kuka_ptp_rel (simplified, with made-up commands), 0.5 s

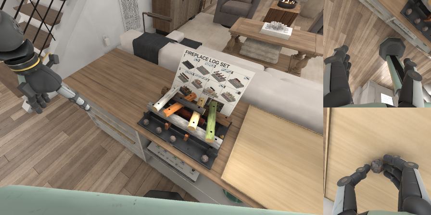R joints 82 86 -129 60 -49 9 -18, 248 -801 33, -10 -18 -98, -2 98 -18, 31, tips 0 -26 145, 23 23 146, 0 23 146, -23 23 146. L joints 160 62 -140 131 -84 30 -123, 376 342 382, 0 0 -100, 0 -100 0, 126, tips 0 76 145, 23 -74 147, 0 -74 147, -23 -74 147. Torso joints 751. Base. Camera 127 5 735, 60 5 -80, 8 -100 0

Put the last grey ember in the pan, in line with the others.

R: GRIP(12.7)
R: SET_thumb({thumb_x 0.0, thumb_y 8.5, thumb_z -2.7})
R: SET_index({index_x 0.0, index_y -4.5, index_z -1.0})
R: SET_middle({middle_x 0.0, middle_y -2.1, middle_z -1.5})
R: SET_ring({ring_x 0.0, ring_y -1.3, ring_z -1.2})
